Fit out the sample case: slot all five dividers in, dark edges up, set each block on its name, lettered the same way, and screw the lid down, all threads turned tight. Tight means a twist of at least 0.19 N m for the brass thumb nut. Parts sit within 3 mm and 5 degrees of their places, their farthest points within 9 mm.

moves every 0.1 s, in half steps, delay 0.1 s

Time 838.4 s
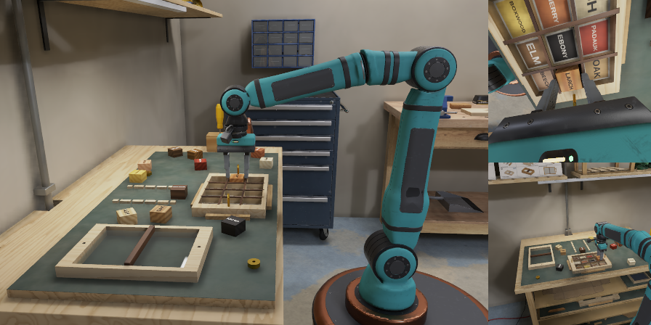C516 R491594552500600500401500511045

R464438554500492500500
R449464580500488500500
R435486599500486500500
R429496609500486500513
R428500613500486500500
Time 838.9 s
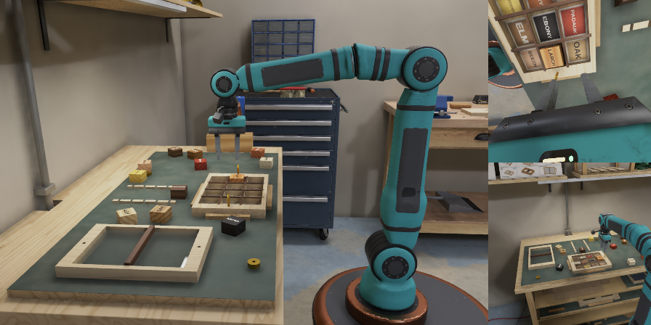C516 R481584567500600500400500504046

R428508613500486500500
R428518613502484502500
R431528610502484502500
R438532597502486502500
R449532580500490500500
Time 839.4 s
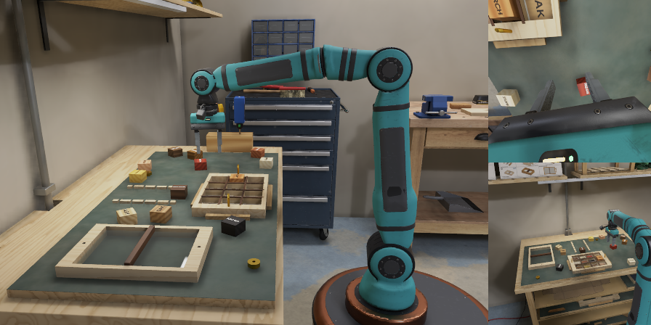C516 R465588591500600500400500492058

R467524550
R483514526
R497506507502500502500
hold
R502498498
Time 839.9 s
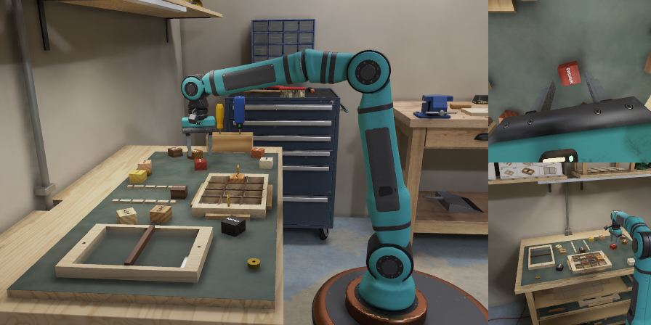C516 R460592600500600500401500489058

hold
hold
R502498500
R502500500
R502508500500498500500
R502518498
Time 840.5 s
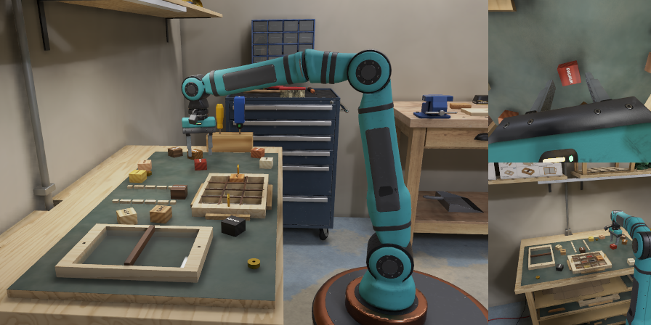C516 R460593600500600500401500488058

R502526498
R502528498500498500500
R502522500
R502516500
hold
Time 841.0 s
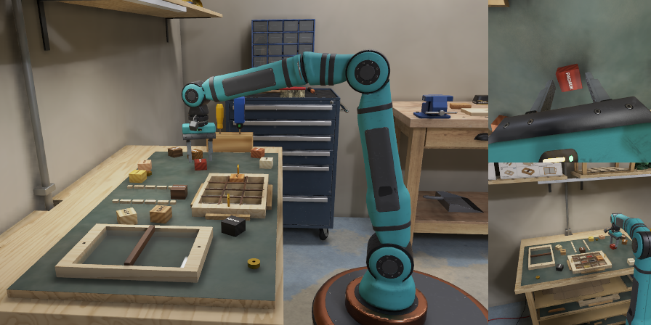C516 R460598600500600500401500487058

hold
hold
R502498498500500500481
hold
hold
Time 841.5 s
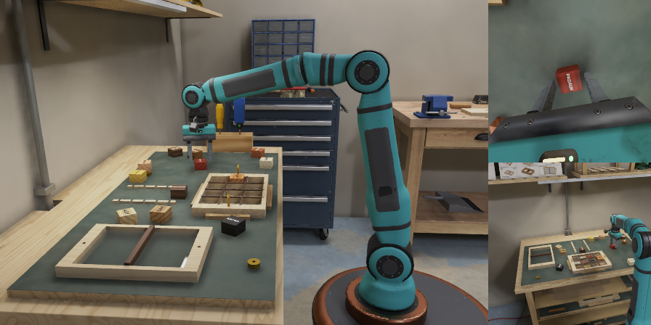C516 R460599600500600500401500487041

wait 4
R502484500
R502466498
R504440491500502502500
R507422476
R516428448500506500500
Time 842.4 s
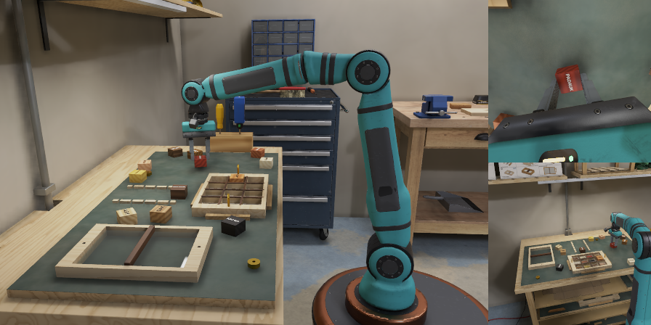C516 R460593600500600500401500488041

R522448422500508500500
R527474396500512500500
R531488385500512500500
R534494379500514500500
R534498379500512500500
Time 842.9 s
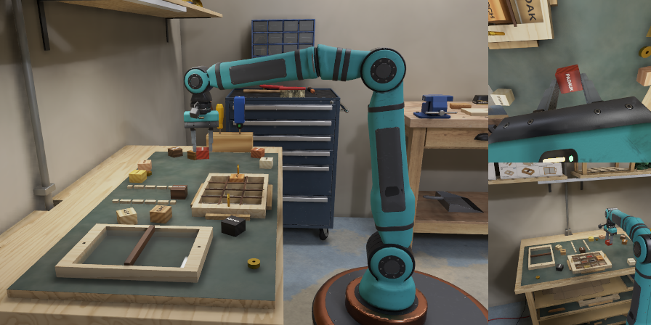C516 R464584583500600500400500494041

R536498378498514500500
R536500378498512500500
R536502378498514500500
R532506381500512498500
R529512394500512498500
